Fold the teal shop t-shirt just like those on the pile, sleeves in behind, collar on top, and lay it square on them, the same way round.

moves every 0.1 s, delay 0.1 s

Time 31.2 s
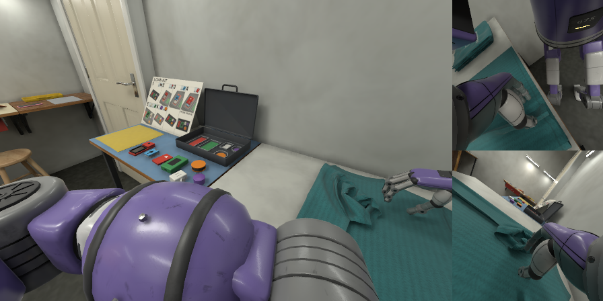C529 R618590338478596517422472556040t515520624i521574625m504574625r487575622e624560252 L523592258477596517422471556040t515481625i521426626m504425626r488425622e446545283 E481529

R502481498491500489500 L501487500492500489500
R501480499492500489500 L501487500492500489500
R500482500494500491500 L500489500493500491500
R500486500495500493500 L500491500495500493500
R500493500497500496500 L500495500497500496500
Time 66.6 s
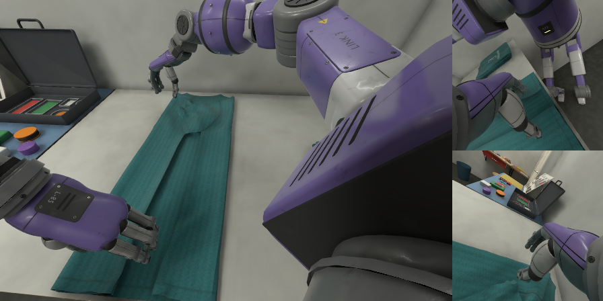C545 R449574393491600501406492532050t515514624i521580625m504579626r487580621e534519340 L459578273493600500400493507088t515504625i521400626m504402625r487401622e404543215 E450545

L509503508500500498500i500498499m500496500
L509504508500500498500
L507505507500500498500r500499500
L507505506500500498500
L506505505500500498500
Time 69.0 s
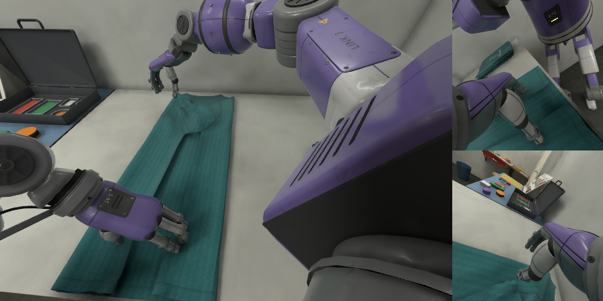C545 R449574393491600501406491532050t515514624i521580625m504579626r487580621e534519340 L466590279500600500400500507096t515510624i521400626m504396625r488395622e408552220 E450545

L500502500
L500502500
L500502500
L500502499
L500501497
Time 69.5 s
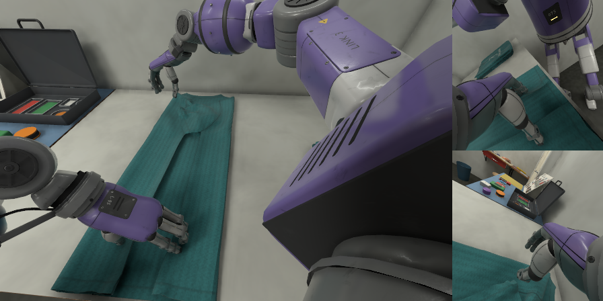C545 R449574393491600501406491532050t515514624i521580625m504579626r487580621e534519340 L466591279500600500400500507096t515510624i521400626m504396625r488395622e409553220 E450545

L500501495
L499501494
L499501493
L499500492
L500501491i500495498
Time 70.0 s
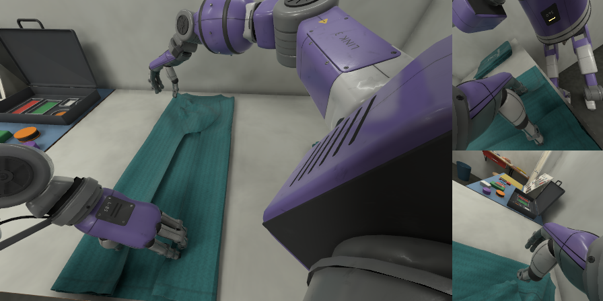C545 R449574393491600501406491532050t515514624i521580625m504579626r487580621e534519340 L466592276500600500400500507096t515510624i521400626m504395625r488395622e408554218 E450545

L500501491i500494498
L499502491
L499502491
L499501491i501496499
L499501491m501501500
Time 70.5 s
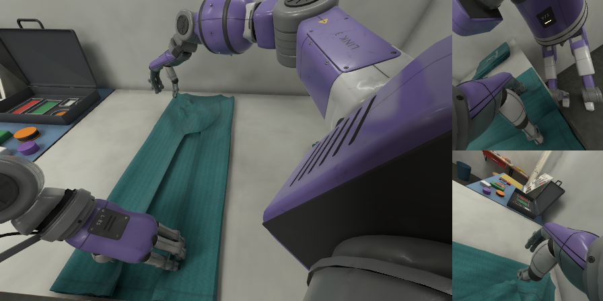C545 R449574393491600501406491532050t515514624i521580625m504579626r487580621e534519340 L466592272500600500400500507096t515511624i521397625m503395625r488395622e406554214 E450545

L499502491i501497499
L499502493i500501500m502501500
L500501494
L500501496
Li500501501m501501501
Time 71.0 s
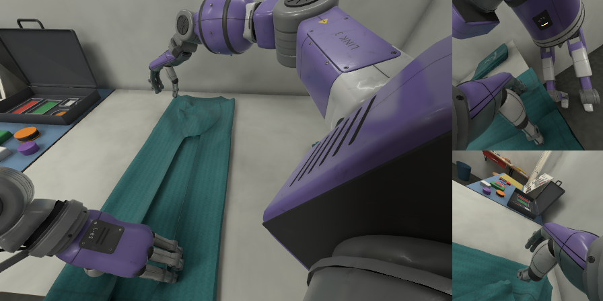C545 R449574393491600501406491532050t515514624i521580625m504579626r487580621e534519340 L466592268500600500400500507096t515511623i521395624m504395625r488395622e405555211 E450545

hold
Lt501499500
hold
Li499501500
hold
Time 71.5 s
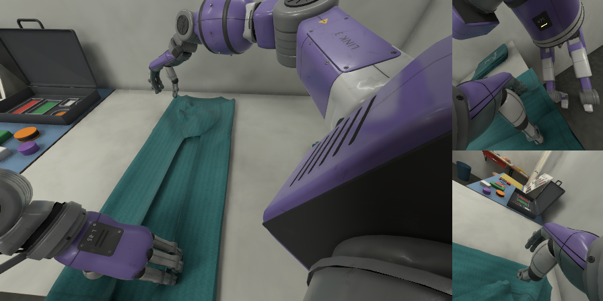C545 R449574393491600501406491532050t515514624i521580625m504579626r487580621e533519340 L466592268500600500400500507096t515510623i521396625m504396625r488395622e405555210 E450545

L500502499
L500502498i500501500
L499502496
L499502494
L499501493i501502500
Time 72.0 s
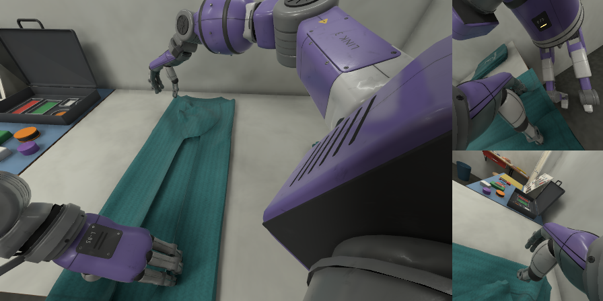C545 R449574393491600501406491532050t515514624i521580625m504579626r487580621e533519340 L466592267501600500400501507096t515510623i521397625m504396625r488395622e405555209 E450545

L499502493i501503501
L499502492t501500499i500504501
L499502492i500505501
L499502492499501501500t501499500i500506502
L499502494t501497501i500507502
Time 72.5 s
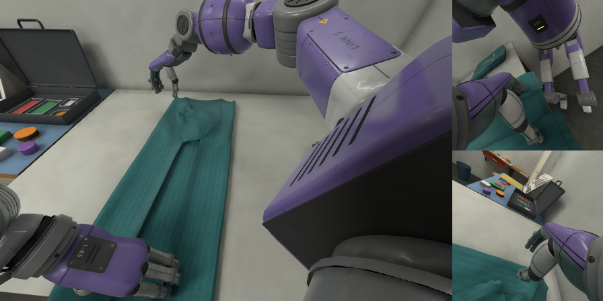C545 R449574393491600501406491532050t515514624i521580625m504579626r487580621e533519340 L465592263501600500400501507096t516510623i521401625m504396625r488395622e404555206 E450545

L500502495t501496501i500507502
Li500505501
hold
L499502499t500499500
hold
Lm501499499
L500500500500500500500i500502500
L500498500
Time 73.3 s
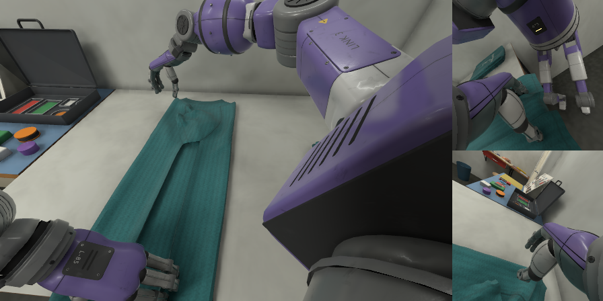C545 R449574393491600501406491532050t515514624i521580625m504579626r487580621e533519340 L465592262501600500400501507091t516506623i520404627m504397625r488395622e404555205 E450545

L499496500500500501500m501499500
L498492500t499502501m500499501
L498486501500501501500t499500501i500498500m499502500
L497483501500500501500t499492501i501502499m499509500r500506500
L496483501t500489500i501506499m499512500r500511500
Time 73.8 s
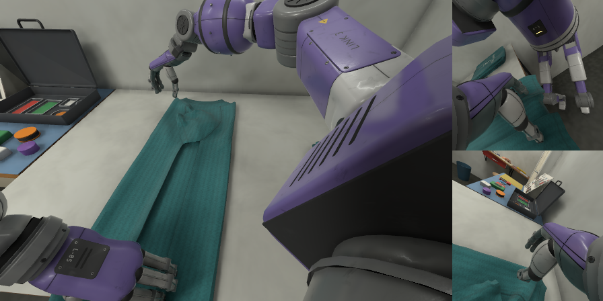C545 R449574393491600501406491532050t515514624i521580625m504579626r487580621e534519340 L465589262500600500400500507092t515508624i520406627m505396625r488395622e404553205 E450545

L492483501500495500500t500492500i500503499m500507500r500509500
L488484502500490500500t500487500i500504500m500504500r500508500
L482485502500487500500t500499500i500500499m500503500r500501500
L476485503500486500500t500495500i500502500r500504500
L471486504500486500500t500504499i500499499m500503500
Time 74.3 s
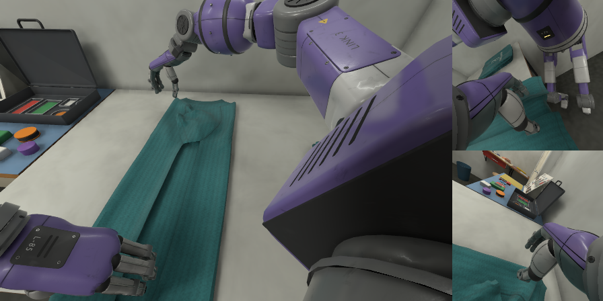C545 R449574393491600501406491532050t515514624i521580625m504579626r487580621e534519340 L460580262499600500400499496067t515492625i521412626m504407625r488407622e402549202 E450545

L469488504500487500500t500502500i500499500e496489482
L471490504500489500500t500503500i500499500
L476493503500492501500m500501500
L486496502500496501500
L495498501500498500500
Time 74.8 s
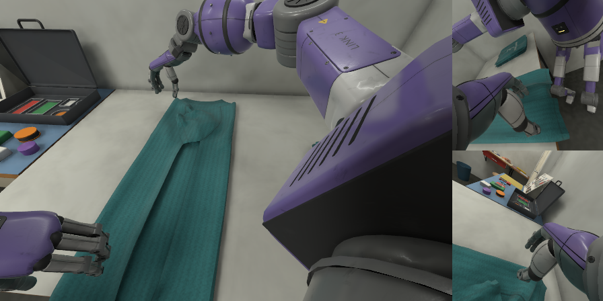C545 R449574393491600501406491532050t515514624i521580625m504579626r487580621e534519340 L445574264499600500403499475070t515496625i521410625m504410625r488410622e400544194 E450545

L499500500
hold
hold
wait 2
B499502497
B497505494
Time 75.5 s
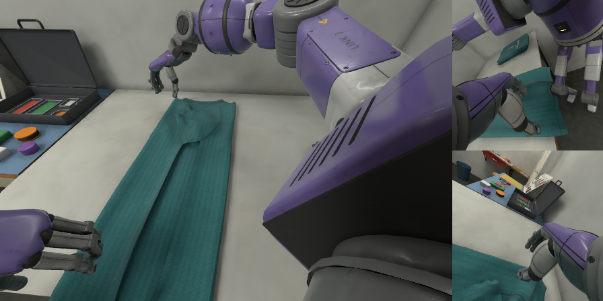C545 R449574393491600501406491532050t515514624i521580625m504579626r487580621e533519340 L444574264499600500404499473070t515496625i521410625m504410625r488410622e400544193 E450545

B494509489
B492512485
B491515481
B489518477
R500500500 B488521474
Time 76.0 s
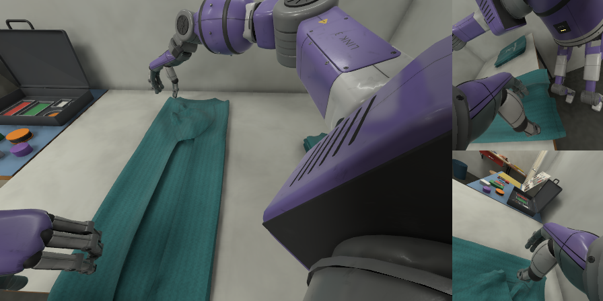C545 R449574393491600501406491532050t515514624i521580625m504579626r487580621e534519339 L444574264499600500404499473070t515496625i521410625m504410625r488410622e400544193 E450545

B486524470
B484527466
B482530463
B481532460
B481534458
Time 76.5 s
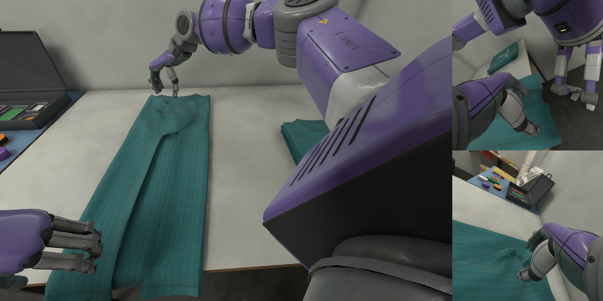C545 R450574393491600501406491532050t515514624i521580625m504579626r487580621e535519338 L444574264499600499404499473070t515496625i521410625m504410625r488410622e400544193 E450545

B480536456
B479537454
B477539451
B476541449
B476542449
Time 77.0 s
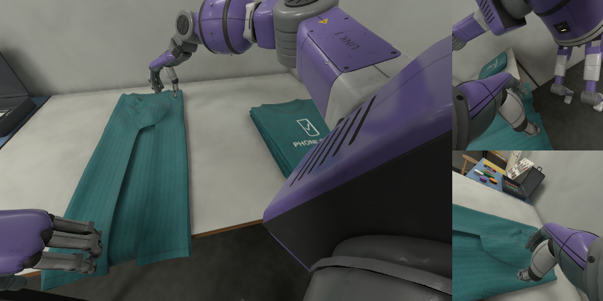C545 R450574393491600501406491532050t515514624i521580625m504579626r487580621e534519340 L444574264499600499404499473070t515496625i521410625m504410625r488410622e400544193 E450545

B476543448
B476543447
B477542448
B476542447
B476541449
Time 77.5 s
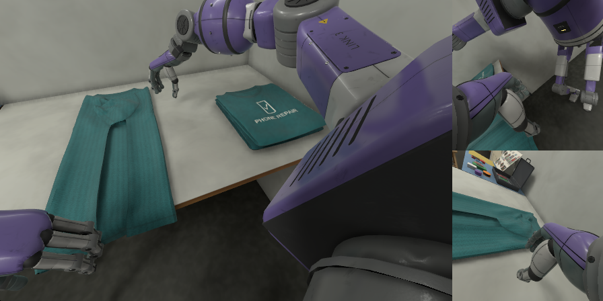C545 R450574393491600501406491532050t515514624i521580625m504579626r487580621e533519340 L444574264499600500404499473070t515496625i521410625m504410625r488410622e400544193 E450545

B477540450
B478540451
B478539452
B479537454
B479536455
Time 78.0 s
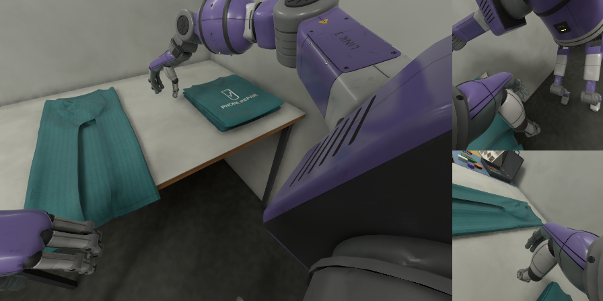C545 R450574393491600501406491532050t515514624i521580625m504579626r487580621e535519338 L444574264499600500404499473070t515496625i521410625m504410625r488410622e399544193 E450545

B480533459
B481532461
B483529464
B485526467
B487523471
